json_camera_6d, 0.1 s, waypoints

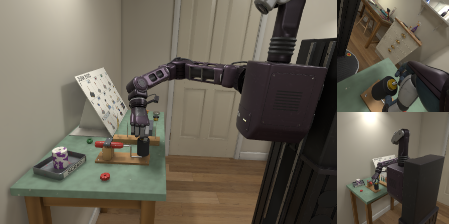R -91 101 709, -7 96 27, 29 28 -92, 32, tips 12 9 91, 13 69 91, 5 37 59, -8 34 53, -18 34 48. Base. Camera 400, 7 -95 -30
{"arm": {"position": [-0.091, 0.101, 0.709], "rotation": [0.956, -0.014, 0.293, 0.285, 0.282, -0.916], "gripper": 0.032, "thumb": [0.012, 0.009, 0.091], "index": [0.013, 0.069, 0.091], "middle": [0.005, 0.037, 0.059], "ring": [-0.008, 0.034, 0.053], "little": [-0.018, 0.034, 0.048]}, "base": [0.000, 0.000, 0.000]}

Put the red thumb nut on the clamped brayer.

{"arm": {"position": [-0.090, 0.082, 0.703], "rotation": [0.958, -0.013, 0.285, 0.276, 0.288, -0.917], "gripper": 0.026, "thumb": [0.013, 0.012, 0.090], "index": [0.013, 0.067, 0.091], "middle": [0.005, 0.037, 0.061], "ring": [-0.008, 0.034, 0.055], "little": [-0.017, 0.033, 0.050]}, "base": [0.000, 0.000, 0.000]}
